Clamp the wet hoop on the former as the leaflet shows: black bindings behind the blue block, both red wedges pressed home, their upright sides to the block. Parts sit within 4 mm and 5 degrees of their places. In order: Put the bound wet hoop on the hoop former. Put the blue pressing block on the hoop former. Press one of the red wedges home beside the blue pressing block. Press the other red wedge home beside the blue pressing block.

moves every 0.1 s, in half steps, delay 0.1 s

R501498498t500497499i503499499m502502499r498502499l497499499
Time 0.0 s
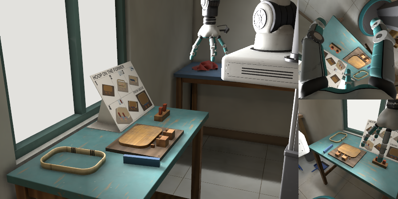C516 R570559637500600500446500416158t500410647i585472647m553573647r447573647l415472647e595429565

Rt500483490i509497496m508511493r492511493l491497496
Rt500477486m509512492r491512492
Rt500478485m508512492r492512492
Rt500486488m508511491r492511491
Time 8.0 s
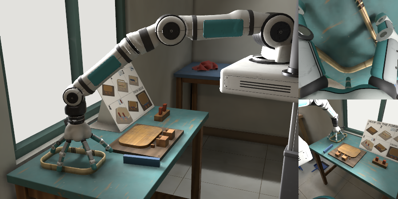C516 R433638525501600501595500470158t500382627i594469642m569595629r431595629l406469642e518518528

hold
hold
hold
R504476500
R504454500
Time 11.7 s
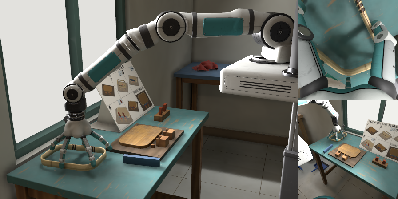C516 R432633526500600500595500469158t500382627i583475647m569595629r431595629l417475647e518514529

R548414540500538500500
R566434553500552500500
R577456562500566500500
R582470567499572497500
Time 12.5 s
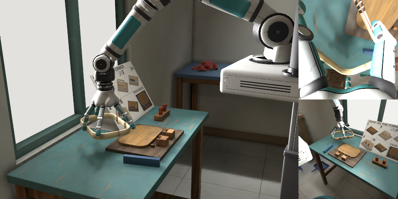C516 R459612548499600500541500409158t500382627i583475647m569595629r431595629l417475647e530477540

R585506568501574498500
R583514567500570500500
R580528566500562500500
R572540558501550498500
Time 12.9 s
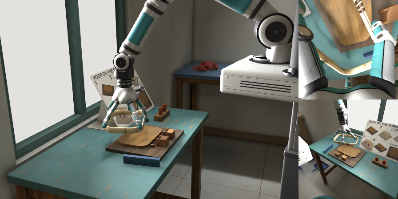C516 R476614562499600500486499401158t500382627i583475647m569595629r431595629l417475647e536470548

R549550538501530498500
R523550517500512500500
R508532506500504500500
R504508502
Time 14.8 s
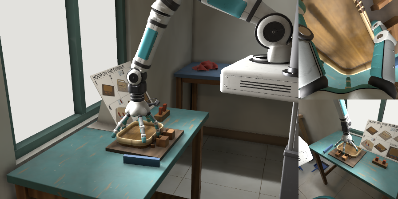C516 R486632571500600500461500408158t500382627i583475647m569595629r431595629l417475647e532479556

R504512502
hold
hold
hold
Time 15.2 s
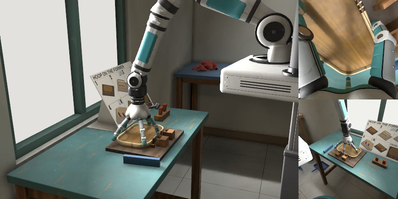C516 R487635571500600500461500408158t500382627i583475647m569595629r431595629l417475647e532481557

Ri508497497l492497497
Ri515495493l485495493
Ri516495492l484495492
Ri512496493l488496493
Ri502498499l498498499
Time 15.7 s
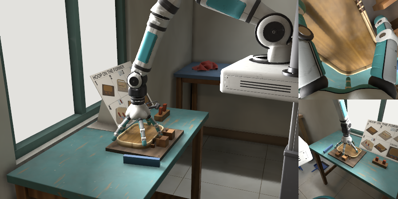C516 R487635571500600500461500408158t500382627i595471642m569595629r431595629l405471642e531481556

Ri497499502l503499502
Ri495500503l505500503
hold
hold
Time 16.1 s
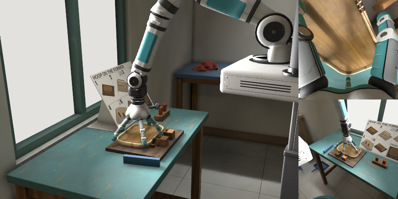C516 R487635571500600500461500408158t500382627i596469641m569595629r431595629l404469641e531481557

R503470499t500528520i491503505m484478517r516478517l509503505
R503442495
R504422473500498500500
R505420447t500509504
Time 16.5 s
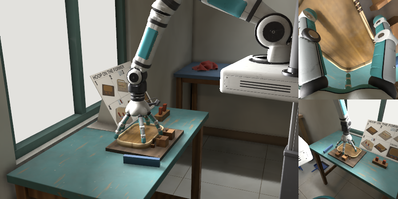C516 R486629571500600500461500408158t500401642i589471645m559581641r441581641l411471645e534477555

R505436418500496500500
R506460401500492500500i499500500l501500500
R508478393500490500500
R509490391498490499500
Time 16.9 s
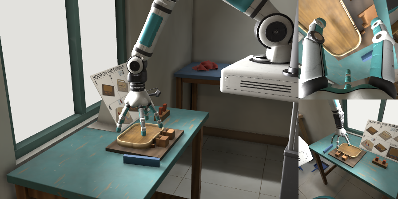C516 R487616555500600501465500406158t500410646i586472647m553573646r447573646l414472647e539465545

R509500390498490499500
R509508391498490499500
R508520393500492500500
R508532402500494500500
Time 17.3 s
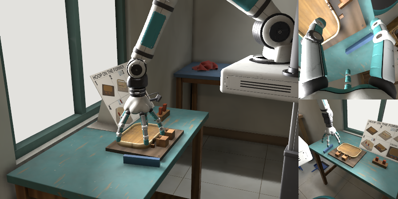C516 R489616531500600501472501404158t500410646i585472647m553573646r447573646l415472647e539464531

R507544433497496501500
R505548465497498501500
R502530490
R501508498
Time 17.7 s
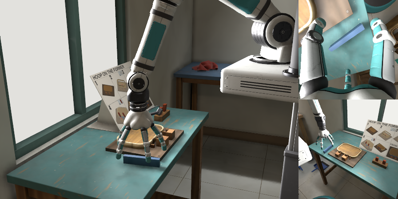C516 R489625516500600501475501403158t500410646i585472647m553573646r447573646l415472647e534470522

R502498501
hold
R504500502
R501512503
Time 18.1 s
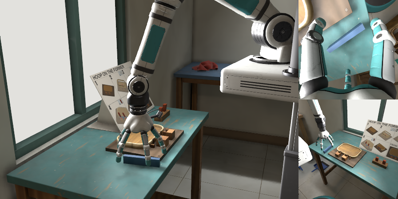C516 R489626516500600500475500403158t500410646i585472647m553573646r447573646l415472647e534471522

R501526503500498500500
R502534501
R504534502
R504526502
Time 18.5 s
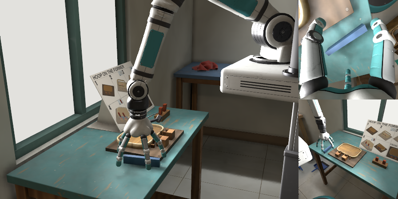C516 R489631516500600500476500403158t500410646i585472647m553573646r447573646l415472647e531475522

R502516501
R502508501
hold
hold
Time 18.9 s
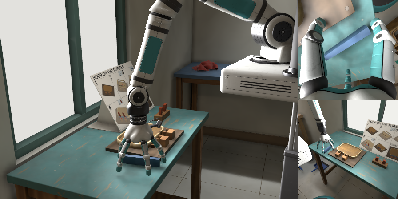C516 R489636516500600500476500403158t500410646i585472647m553573646r447573646l415472647e529479521

hold
Ri495501501l504501501
Ri483505505l516505505
Ri483505505l516505505
Ri485505503l515505503
Ri483505503l515505503
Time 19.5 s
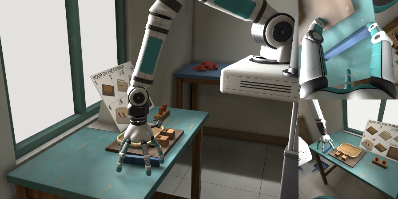C516 R489636516500600500476500403158t500410646i576475650m553573646r447573646l423475650e529479521

R503498499l517504503
Rl517502503
Ri484502503
hold
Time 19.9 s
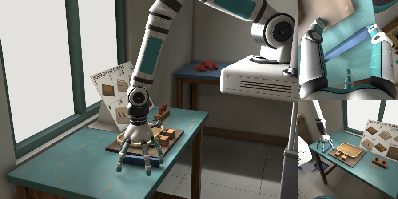C516 R489636516500600500476500403158t500410646i575478650m553573646r447573646l424478650e529479521

hold
R503470504
R505438509499504502500
R510416527499526502500
R516410547500552500500
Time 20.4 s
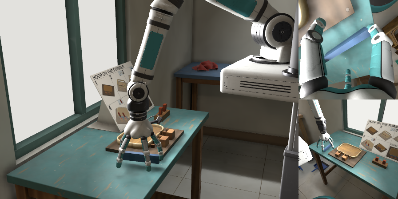C516 R489629517500600500475500403158t500410646i575478650m553573646r447573646l424478650e532474522

R521424574500576500500
R525446593500592500500
R530468602498600499500
R531482605500604500500
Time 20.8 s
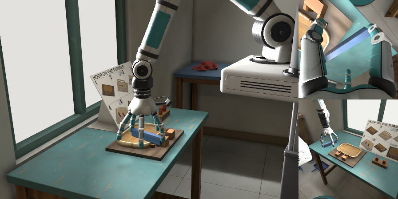C516 R493614531499600500430499429158t500410646i575478650m553573646r447573646l424478650e541461531

R532496607501606498500
R530502607501602498500
R532510607501592498500
R530518602502578501500
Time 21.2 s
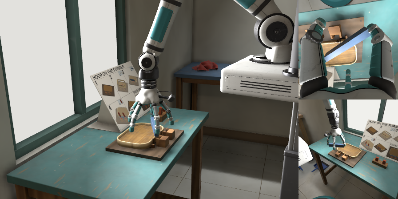C516 R499613554500600500400500498158t500410646i575478650m553573646r447573646l424478650e545459545

R524530577502552501500
R516538547502524501500
R506526520502508501500
hold
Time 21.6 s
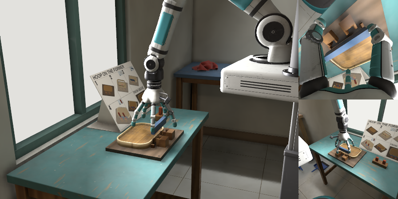C516 R504619571500600500408500538158t500410646i575478650m553573646r447573646l424478650e544463555

hold
R504498500
hold
hold
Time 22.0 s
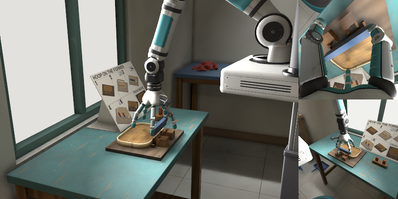C516 R504620571499600501408499539158t500410646i575478650m553573646r447573646l424478650e543464556

R503506499499500497500
R503514499
R503520499
R502522501
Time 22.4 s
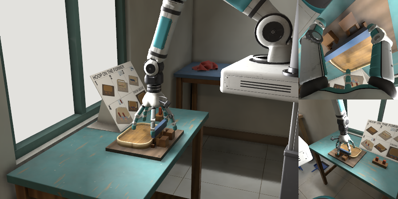C516 R504622571501600500408501539158t500410646i575478650m553573646r447573646l424478650e542466556

R504526500
R504526502
R504524502
R502522501
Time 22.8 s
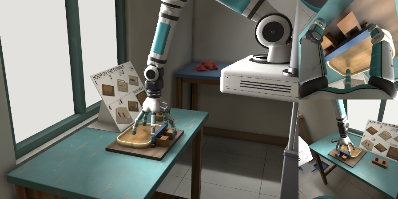C516 R504628571501600500408500539158t500410646i575478650m553573646r447573646l424478650e539470558

R503516499
R503512499
hold
hold
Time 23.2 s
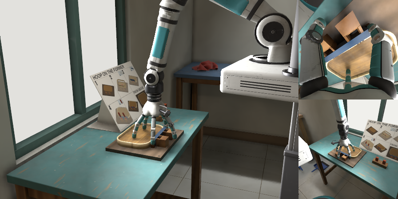C516 R504632571501600500408500539158t500410646i576478650m553573646r447573646l424478650e537473558

hold
Ri502499501l497499500
Ri500500501l499500501
Rl501500501
Ri501500500l501500501
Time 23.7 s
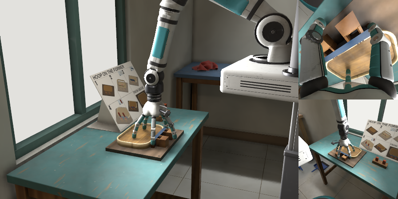C516 R504632571500600500408500539158t500410646i578477650m553573646r447573646l421477650e537473558

Rl500500501
R502500501i502499500l500499501
Ri503498500l497498500
Ri504498499l492497497
Ri507497497l487495494
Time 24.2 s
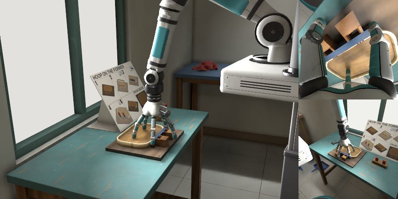C516 R504632571501600500408501539158t500410646i581476650m553573646r447573646l419476650e537473558

Ri512496494l490497495
Ri512496494l498500498
Ri504498498l501500500
R504494502t500503500i493500501m498498500r502498500l507500501
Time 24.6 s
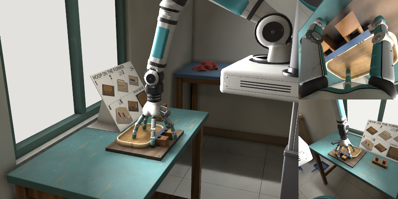C516 R504632571501600500408500539158t500410646i593472645m553573646r447573646l410473646e537473558

R504472502t500506500i488502502m496495500r504495500l508501500
R503448504t500509500i487503501m495493500r505493500l511502500
R504426520t500510500i489503500m494492500r506492500l510503500
R507416541t500509500i490503500m494492500r506492500l510503500
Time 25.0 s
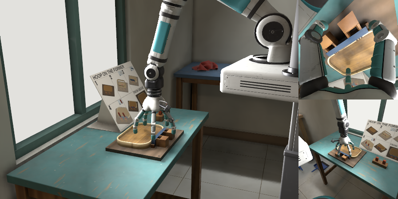C516 R504625572500600500408500539149t500418646i579474647m548567647r452567647l421475647e540469557

R510428569t500506500i490503500m494491500r506491500l510503500
R512450587t500505500i490503500m494491500r506491500l510503500
R514468599500498500500t500505500i490504500m493491500r507491500l511503500
R515480602t500506500i490504500m493491500r507491500l511503500
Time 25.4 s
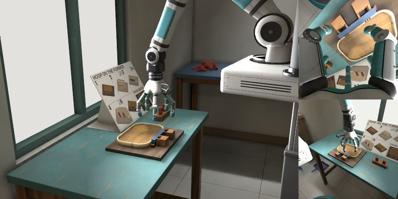C516 R506611587500600500408500539125t500427647i567478647m541556647r459556647l433478647e550460562

R516490602t500507500i489504500m493491500r507491500l511503500
R515496604t500508500i489503500m493490500r507490500l511504500
R515498606t500509500i489503500m493490500r507490500l511504500
R515500604t500509500i489503500m493490500r507490500l511504500
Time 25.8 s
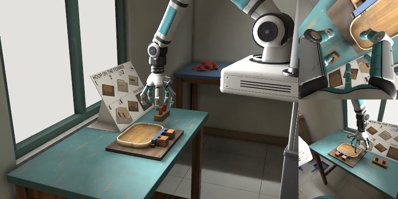C516 R509610609500600500407500538101t500436647i554482647m533545647r467545647l446482647e554462572

R515504604t500509500i489504500m493490500r507490500l511504500
R516510602t500509500i489504500m493490500r507490500l511504500
R515518600t500510500i489504500m493490500r507490500l511504500
R512528592t500510500i488504500m494492500r506492500l511503500
